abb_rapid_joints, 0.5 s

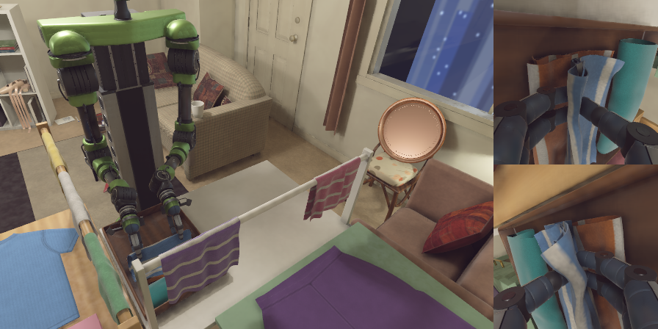R joints 1 -12 110 -30 -21 -149, 581 -261 50, 63 -11 -77, -75 16 -64, 0, tips 0 -7 142, 12 8 144, -12 9 145. L joints -44 7 91 -66 -42 -110, 581 -99 50, 64 -9 -77, 77 -4 64, 0, tips 0 9 143, 12 -9 145, -12 -8 145. Torso joints 551. Base. Camera 1355 -412 1004, -63 51 -59, 60 80 5
T_ROB_R: MoveAbsJ [0.7,-11.7,110.0,-29.8,-20.8,-148.7], vmax, fine, tool0;
T_ROB_R: g_MoveTo 0.0;
T_ROB_R: Set_thumb [0.0,-7.2,142.1];
T_ROB_R: Set_index [11.5,8.3,144.5];
T_ROB_R: Set_middle [-11.5,9.0,145.1];
T_ROB_L: MoveAbsJ [-44.3,6.6,90.7,-66.5,-42.3,-110.3], vmax, fine, tool0;
T_ROB_L: g_MoveTo 0.2;
T_ROB_L: Set_thumb [0.0,8.6,143.1];
T_ROB_L: Set_index [11.5,-9.3,144.9];
T_ROB_L: Set_middle [-11.5,-8.1,144.7];
Set_torso [551.1];
Set_base [0.0,0.0,0.0];

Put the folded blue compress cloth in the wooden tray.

T_ROB_R: MoveAbsJ [0.7,-12.4,110.0,-30.8,-19.9,-147.8], vmax, fine, tool0;
T_ROB_R: Set_thumb [0.0,6.2,135.2];
T_ROB_R: Set_index [11.5,-2.8,139.4];
T_ROB_R: Set_middle [-11.5,-3.3,139.7];
T_ROB_L: MoveAbsJ [-44.7,5.9,90.9,-67.6,-42.5,-109.3], vmax, fine, tool0;
T_ROB_L: g_MoveTo 0.0;
T_ROB_L: Set_thumb [0.0,-6.8,135.4];
T_ROB_L: Set_index [11.5,1.9,139.9];
T_ROB_L: Set_middle [-11.5,3.9,139.6];
Set_base [-0.1,0.0,0.0];
